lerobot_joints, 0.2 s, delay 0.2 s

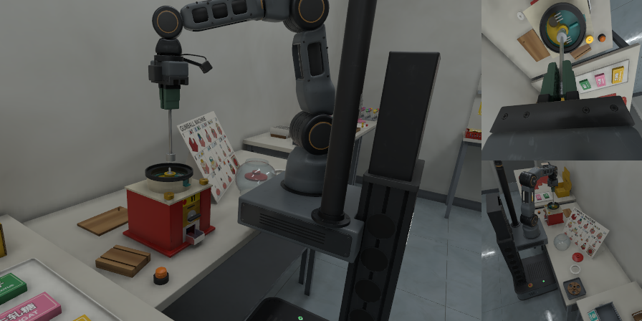R joints -43 5 100 0 75 -31, 353 269 365, 0 -1 -100, -96 28 0, 7. Torso joints 475. Base. Camera -221 855 464, 50 -82 -29, -85 -53 5
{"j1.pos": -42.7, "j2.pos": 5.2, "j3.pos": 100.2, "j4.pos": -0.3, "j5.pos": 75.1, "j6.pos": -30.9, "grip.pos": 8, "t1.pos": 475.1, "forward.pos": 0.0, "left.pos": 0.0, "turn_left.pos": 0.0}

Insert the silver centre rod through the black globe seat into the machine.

{"j1.pos": -43.3, "j2.pos": 6.0, "j3.pos": 100.2, "j4.pos": -0.2, "j5.pos": 74.1, "j6.pos": -30.1, "grip.pos": 0, "t1.pos": 475.2, "forward.pos": -0.1, "left.pos": 0.0, "turn_left.pos": 0.0}
